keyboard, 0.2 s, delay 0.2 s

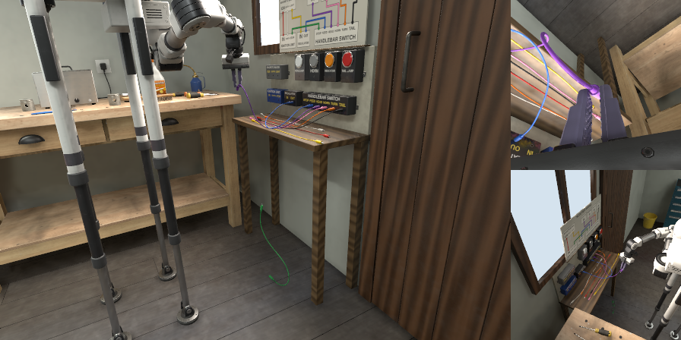R -82 87 1383, 0 96 29, -100 1 -1, 10. Base. Camera 1061, -2 33 94, 100 5 0

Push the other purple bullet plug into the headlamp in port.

> d20 r8 s29 i1 e8 l1 x10
